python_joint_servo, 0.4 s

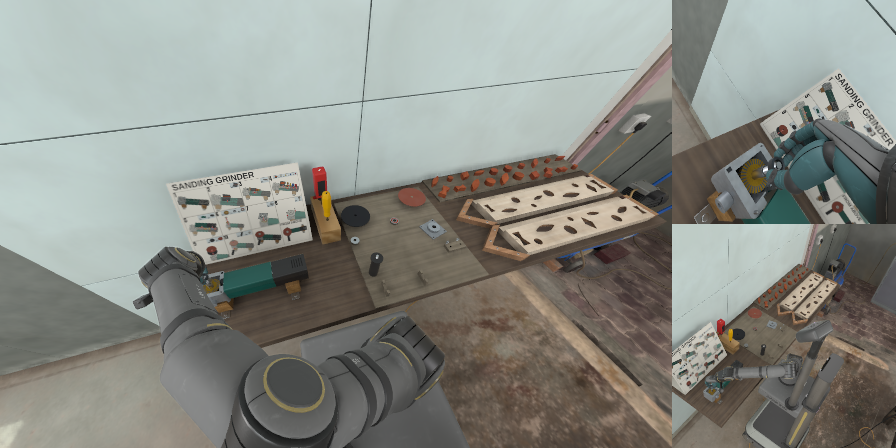R joints -111 44 -71 97 28 37 25, 370 400 144, 0 0 -100, 97 25 0, 15, tips 13 25 104, 18 52 105, 4 52 105. Torso joints 586. Base. Camera 14 139 674, 63 -17 -76, -27 -96 0
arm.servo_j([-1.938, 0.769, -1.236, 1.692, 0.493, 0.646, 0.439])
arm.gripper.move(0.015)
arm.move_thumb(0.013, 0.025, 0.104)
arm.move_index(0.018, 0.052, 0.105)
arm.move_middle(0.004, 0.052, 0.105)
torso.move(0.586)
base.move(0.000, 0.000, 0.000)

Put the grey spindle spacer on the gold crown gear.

arm.servo_j([-1.913, 0.798, -1.183, 1.723, 0.519, 0.580, 0.439])
arm.gripper.move(0.000)
arm.move_thumb(0.013, 0.036, 0.101)
arm.move_index(0.017, 0.046, 0.103)
arm.move_middle(0.004, 0.048, 0.103)
